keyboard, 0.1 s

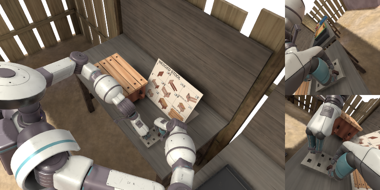R 108 1258 663, 1 100 0, -53 1 85, 9, tips 21 37 153, 23 79 155, 9 54 93. L 3 1260 645, 17 98 13, -69 2 73, 9, tips 22 -37 153, 23 -79 154, 9 -54 93. Base. Camera 1323, 0 79 61, 100 0 0

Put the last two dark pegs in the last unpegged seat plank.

R> f2 L> f2 x1
